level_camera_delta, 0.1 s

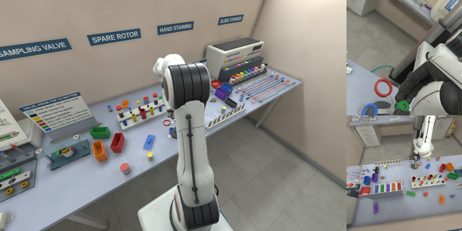R 28 568 550, 0 100 0, 46 0 -89, 16, tips 22 49 176, 33 82 176, 10 90 179, -14 61 79, -31 60 72. Base. Head -32 45. Camera 703, 0 71 71, 100 0 0

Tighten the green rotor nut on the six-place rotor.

R497501498500502501485t503524491i498493498m498479491r500500500l501500500 B500500500
